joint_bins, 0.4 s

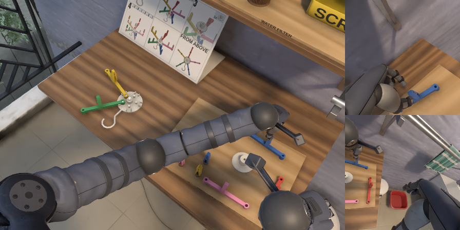R joints 94 13 -74 93 -122 98 -106, 561 29 282, 0 0 -100, 100 0 0, 96, tips 15 -12 123, 21 106 124, 4 106 125, -13 107 122, -28 104 102. L joints 57 17 -23 58 9 -75 35, 754 293 99, 6 -1 -100, -91 -41 -5, 12, tips 21 -26 125, 21 -68 126, 6 -38 69, -10 -40 66, -21 -39 60. Torso joints 684. Camera 226 -43 957, 26 49 -83, 91 -40 4

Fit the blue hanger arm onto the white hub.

128 128 128 128 128 128 128 255 128 128 128 128 128 128 128 128 128 128 128 128 128 128 128 125 127 128 122 126 136 129 31 128 128 128 128 128 128 128 128 128 128 128 128 128 128 128 128
